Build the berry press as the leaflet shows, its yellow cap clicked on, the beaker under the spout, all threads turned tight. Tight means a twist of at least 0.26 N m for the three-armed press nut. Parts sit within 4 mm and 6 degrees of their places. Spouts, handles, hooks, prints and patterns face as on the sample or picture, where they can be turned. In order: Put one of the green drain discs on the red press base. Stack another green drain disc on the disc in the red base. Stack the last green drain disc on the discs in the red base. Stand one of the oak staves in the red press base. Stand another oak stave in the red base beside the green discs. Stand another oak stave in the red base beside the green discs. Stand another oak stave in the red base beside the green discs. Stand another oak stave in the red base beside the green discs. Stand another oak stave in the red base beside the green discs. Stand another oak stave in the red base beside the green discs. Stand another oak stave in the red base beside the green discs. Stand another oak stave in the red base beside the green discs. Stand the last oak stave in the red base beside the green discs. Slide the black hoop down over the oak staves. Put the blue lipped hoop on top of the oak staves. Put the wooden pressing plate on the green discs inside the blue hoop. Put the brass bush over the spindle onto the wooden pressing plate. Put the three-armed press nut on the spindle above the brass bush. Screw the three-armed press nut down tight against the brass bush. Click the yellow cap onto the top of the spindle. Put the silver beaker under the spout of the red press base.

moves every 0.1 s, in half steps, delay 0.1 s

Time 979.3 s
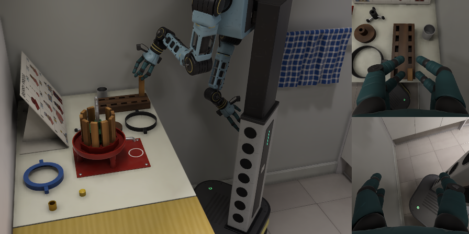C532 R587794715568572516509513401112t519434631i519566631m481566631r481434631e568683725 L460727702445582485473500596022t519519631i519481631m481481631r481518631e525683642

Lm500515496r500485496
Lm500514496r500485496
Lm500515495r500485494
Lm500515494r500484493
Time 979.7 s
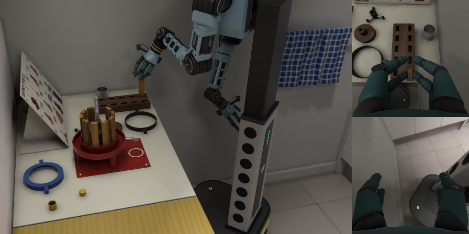C532 R586794715568572516509513401112t519434631i519566631m481566631r481434631e568683725 L460727702445582485473500596009t519513631i519487631m481488630r481511630e525683642

hold
Lm500515493
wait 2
L502482499
L502460499
L502432499e495498503
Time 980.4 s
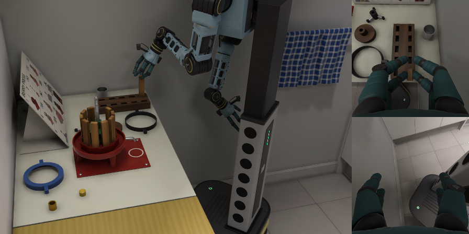C532 R586794715568572516510513401112t519434631i519566631m481566631r481434631e568683725 L460726702445582485473500596008t519512631i519488631m481488630r481511630e525683642

L501412494e496498505
L494406473e506500498
L486410447500504500500e518504488
L476428415500506500500e536508471
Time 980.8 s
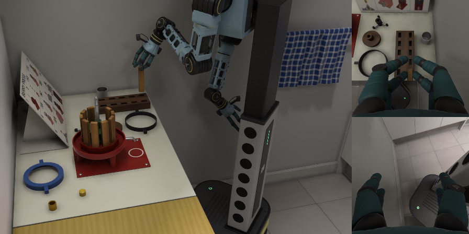C532 R587794715568572516510513401112t519434631i519566631m481566631r481434631e568683724 L460715701445582485473500596008t519512631i519488631m481488630r481511630e525683642

L468444389498508501500e534512450
L462458373498510501500e524512433
L459464366497510502500e511510420
L459468366497510502500e503506416
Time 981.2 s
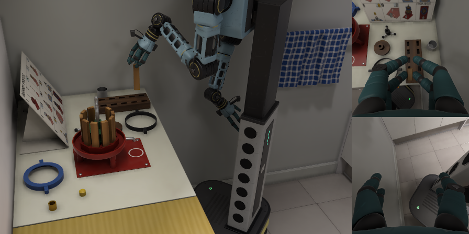C532 R587794715568572516509513401112t519434631i519566631m481566631r481434631e568683724 L455705687445582488477499597008t519512631i519488631m481488630r481511630e529684636

L459468366497510502500e500502415
L460468367498512501500e499498416
L463466368497512499500e500496418
L463466368497512499500e500492422
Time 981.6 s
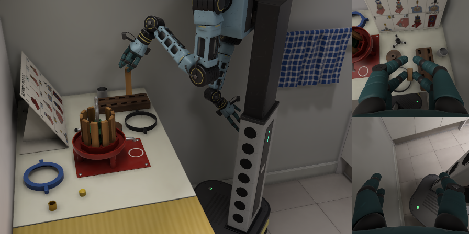C532 R586794715568572516509513401112t519434631i519566631m481566631r481434631e568682724 L447700664444582491484500599008t519512631i519488631m481488630r481511630e530685623

L461466369497510502500e498488426
L461466369497510502500e499486431
L461466369497510502500e498484433
L461466369498512501500e496482437
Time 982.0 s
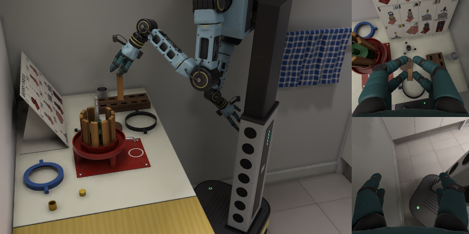C532 R586794715568572516509513401112t519434631i519566631m481566631r481434631e568683724 L442695646443582494490501599008t519512631i519488631m481488630r481511630e530684611

L463466371498512501500e494482441
L464466369498510501500e492480445
L464468369497510502500
L464486372496510501500
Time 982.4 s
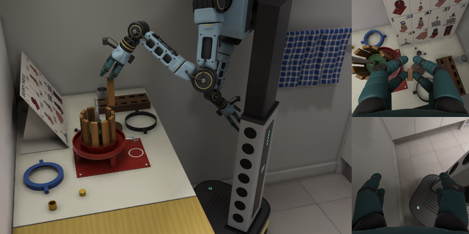C532 R586794715568572516510513401112t519434631i519566631m481566631r481434631e568683725 L434690623443582497497501600008t519512631i519488631m481488630r481511630e529681601

L465508378497510499500
L473544404498508501500
L484570434
L495574467
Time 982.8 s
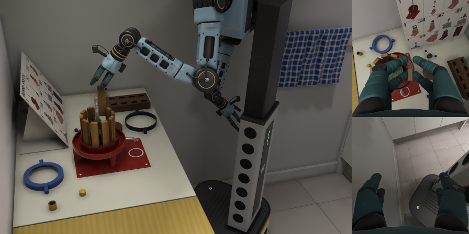C532 R586794715568572516509513401112t519434631i519566631m481566631r481434631e568683724 L428692605443582500503502600008t519512631i519488631m481488630r481511630e528678595

L501562487
L503538498e514500500
L504520502
hold
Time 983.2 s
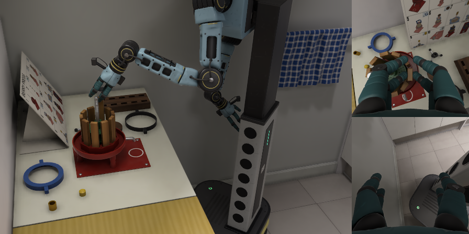C532 R586794715568572516509513401112t519434631i519566631m481566631r481434631e568683724 L428701602443582500503502600008t519512631i519488631m481488630r481511630e532679596

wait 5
L504496502
L502496503
hold
hold
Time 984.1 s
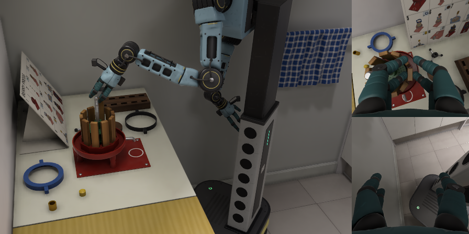C532 R586794715568572516509513401112t519434631i519566631m481566631r481434631e568683725 L428702602442582500503502600008t519512631i519488631m481488630r481511630e532678595

hold
L502506503499502498500
L501516502497502499500
L501526502
L503534501
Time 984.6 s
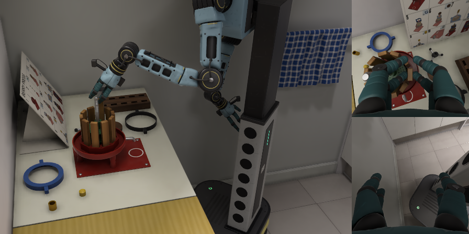C532 R586794715568572516510513401112t519434631i519566631m481566631r481434631e568683725 L427703602443582499503503600008t519512631i519488631m481488630r481511630e532679595

L503536501
L503532501
L503522501
hold
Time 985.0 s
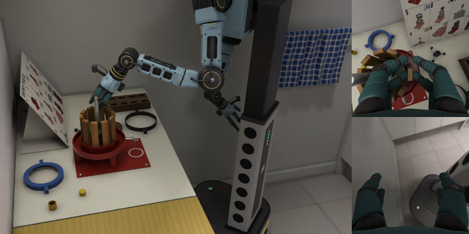C532 R586794715568572516510513401112t519434631i519566631m481566631r481434631e568683725 L427709602443582499504504600008t519512631i519488631m481488630r481511630e533679596

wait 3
Lm500511495r500488495
L504496502m500504499r500496499
L503482505t500501500i500499500m500499500r500501500
L503466508t500504500i500496500m500497500r500503500
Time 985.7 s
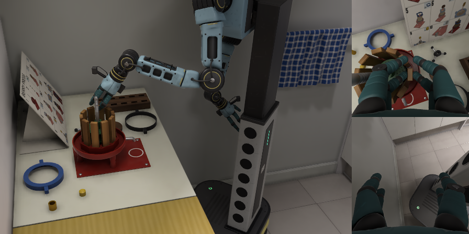C532 R586794715568572516509513401112t519434631i519566631m481566631r481434631e568683725 L427710602443582499504504600008t519512631i519488631m481488630r481511630e534679597

L502438518t500506500i500494500m500495500r500505500
L502418525t500506500i500494500m500493500r500507500
L503404522m500496501r500504501e465494488
L503402515t500501500e460492484
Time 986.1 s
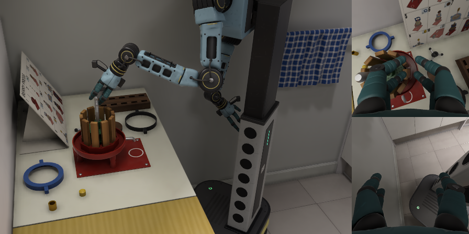C532 R586794715568572516510513401112t519434631i519566631m481566631r481434631e568683725 L427703604443582499504504600018t519518631i519483631m481483630r481516630e532679597

L503418508e464490483
L502440503
L503464501
L503482501r500501500
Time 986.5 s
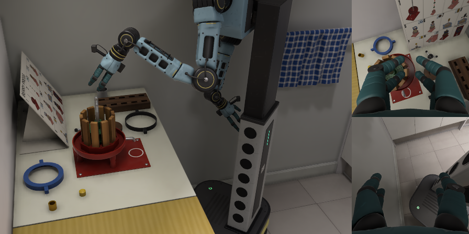C532 R586794715568572516510513401112t519434631i519566631m481566631r481434631e568683724 L428689606443582499504504600022t519519631i519481631m481481631r481518631e527678594

hold
hold
hold
hold
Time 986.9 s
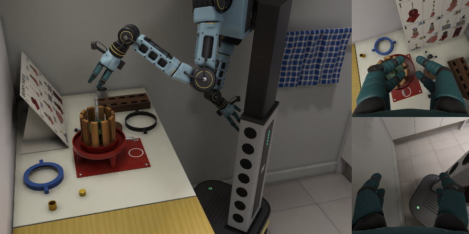C532 R586794715568572516510513401112t519434631i519566631m481566631r481434631e568682724 L428687606443582499504504600022t519519631i519481631m481481631r481519631e526678594

hold
hold
Lt500505501i500495501m500496501r500504501
Lt500519504i500482504m500482504r500518504
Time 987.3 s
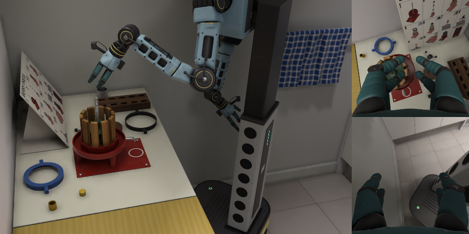C532 R586794715568572516510513401112t519434631i519566631m481566631r481434631e568682724 L428687606443582499504504600022t519519631i519481631m481481631r481519631e526678594

Lt500535503i500465503m500465503r500535503
Lt500538499i500459499m500459499r500541499
Lt500529496i500468496m500468496r500532496
hold
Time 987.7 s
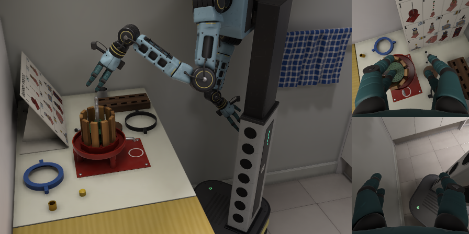C532 R586794715568572516510513401112t519434631i519566631m481566631r481434631e568682724 L428687606443582499504504600082t519550635i519452635m481453635r481548635e526678594

hold
Lt500502499
hold
Lt500497500i500503500m500503500r500497500
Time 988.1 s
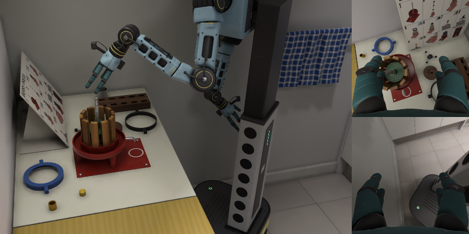C532 R586794715568572516510513401112t519434631i519566631m481566631r481434631e568682724 L428687606443582499504504600112t519566631i519435631m481435631r481565631e526678594

L507494507499504498500t500488500i500512500m500512500r500488500
L513492513499512498500
L526506524501522497500t500490499i500511499m500511499r500489499
L537528533501534497500t500490499i500510499m500510499r500490499
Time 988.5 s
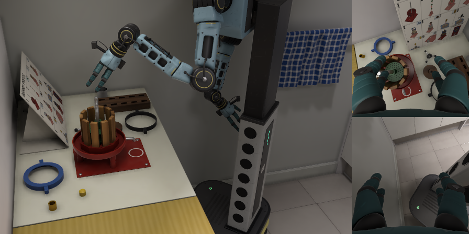C532 R586794715568572516510513401112t519434631i519566631m481566631r481434631e568682724 L428687607443582501507504600094t519555631i519445632m481445632r481555632e526678594

L548548542502542496500t500489497i500511498m500511498r500489498
L553558546502546496500t500488490i500512491m500512491r500488491
L554562548501548494500t500483484i500515486m500515486r500485486
L554564548499548496500t500485484i500516483m500516483r500484483
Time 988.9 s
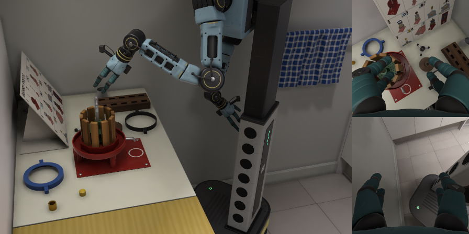C532 R586794715568572516509513401112t519434631i519566631m481566631r481434631e568682724 L435694613446583513528503596066t519540625i519458627m481458627r481542627e533677593

L554570548499548496500t500489488i500513486m500513486r500487486
L555576549501548497500t500492493i500509490m500509490r500491490
L557582548501548497500t500492496i500508494m500508494r500492494
L557588548501548497500i500509497m500509497r500491497
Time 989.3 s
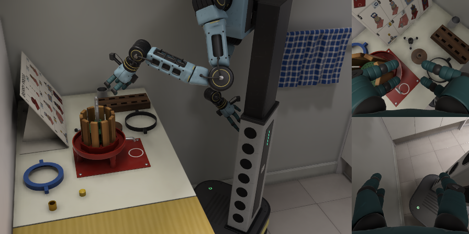C532 R586794715568572516509513401112t519434631i519566631m481566631r481434631e568682724 L444705621453585526552503585035t519525610i519474611m481474611r481526611e542675592

L558592545499548496500t500495500i500503499m500503499r500497499
L558594545499548496500t500499500i500501499m500502499r500498499e518484480
L558594545499548496500t500495497i500507496m500507496r500493496
L558594545501548497500t500499499i500502499m500502499r500498499
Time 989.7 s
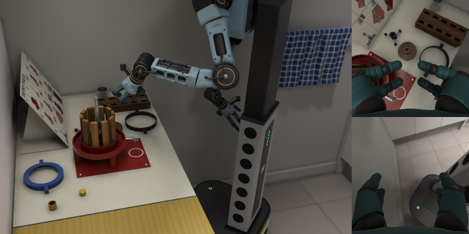C532 R587794715568572516509513401112t519434631i519566631m481566631r481434631e568683724 L453720628463586536573502569025t519520609i519478609m481479609r481521609e547673590

L559594544501548497500t500495498i500507497m500507497r500493497
L559594544499548498500t500501502i500500502m500499502r500501502
L557590541499546498500
L553582539499544498500i500498502
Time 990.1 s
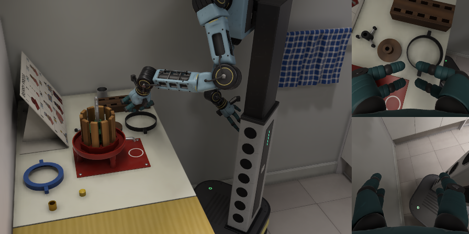C532 R586794715568572516509513401112t519434631i519566631m481566631r481434631e567683725 L462735635475586544588501548017t519517608i519483608m481484608r481517608e547672588

L543566531499536498500t500501500r500501501
L532548522499526498500
L519528514
hold
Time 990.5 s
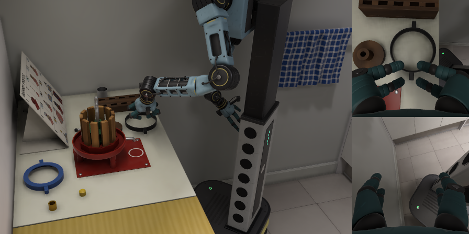C532 R586794715568572516509513401112t519434631i519566631m481566631r481434631e567683725 L468746640484587547595501530020t519518609i519482609m481482609r481518609e544672587

hold
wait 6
L500500500t500504509i500506503
Lt500502509i500504504
Lt500506509i500500504
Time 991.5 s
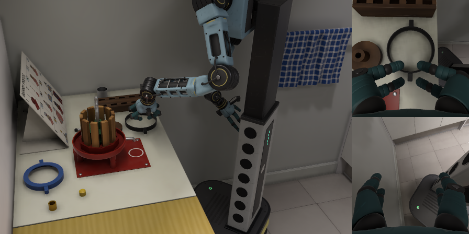C532 R586794715568572516509513401112t519434631i519566631m481566631r481434631e567683725 L469747640485587548596500529020t519519611i519483609m481482609r481518609e544672588

Lt500510508i500495505
Lt500512508i500492505
Lt500512507i500493505
Lt500512506i500494505
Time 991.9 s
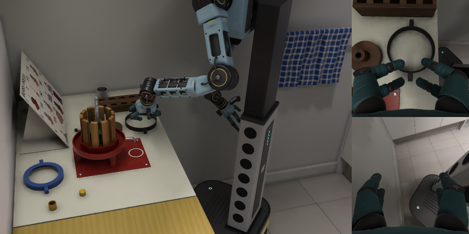C532 R586794715568572516509513401112t519434631i519566631m481566631r481434631e567683725 L469747640485587548596500529032t519530623i519481615m481482609r481518609e544672588

Lt500513504i500494504
Lt500513503i500494504
Lt500514502i500494504
Lt500513501i500495504
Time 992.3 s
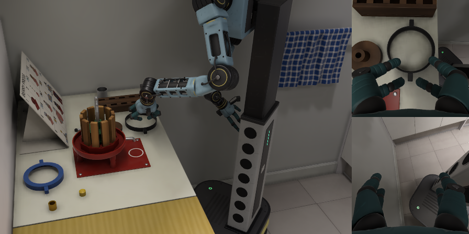C532 R586794715568572516509513401112t519434631i519566631m481566631r481434631e567683725 L469747640485587548596500529052t519543629i519475620m481482609r481518609e544672588

Lt500513500i500495503
Lt500513499i500494503
Lt500513498i500494503
Lt500513497i500494503
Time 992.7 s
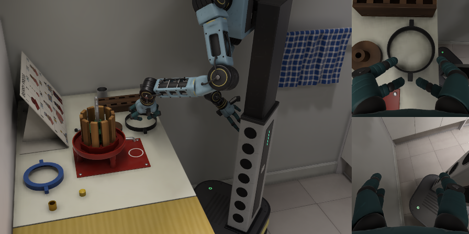C532 R586794715568572516509513401112t519434631i519566631m481566631r481434631e567683725 L469747640485587548596500529078t519562630i519468624m481482609r481518609e544672588

L503504501t500509497i500494502
L503508501500502500500i500494502
L504512502i500494502
L503514501i500494502
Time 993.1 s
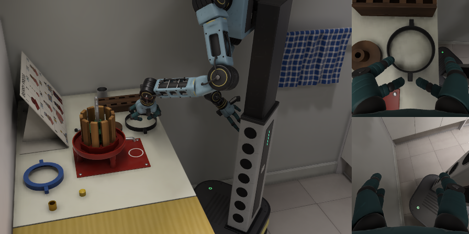C532 R586794715568572516509513401112t519434631i519566631m481566631r481434631e567683725 L469747640485587548596500529098t519575627i519461628m481482609r481518609e544672588

L501514502i500494502
L501514502i500494501
L501514502i500494501
L504516502i500493501
